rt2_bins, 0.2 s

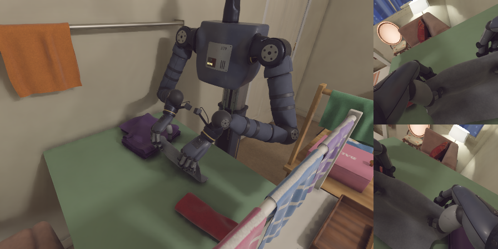R 444 -22 905, 7 24 -97, 99 -12 4, 23, tips 16 29 124, 21 67 126, 4 68 125, -13 64 122, -27 64 109. L 461 117 906, 1 -24 -97, -99 11 -4, 10, tips 17 -38 123, 21 -63 125, 4 -63 125, -13 -59 122, -28 -60 109. Base. Camera 905 490 1441, -65 -55 -53, -66 75 3

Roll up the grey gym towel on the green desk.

0 126 128 149 126 118 128 235 128 128 128 128 128 128 128 127 128 128 128 128 128 128 128 126 128 148 127 119 128 253 128 128 128 128 128 128 128 128 128 128 128 128 128 128 128 128 128 128
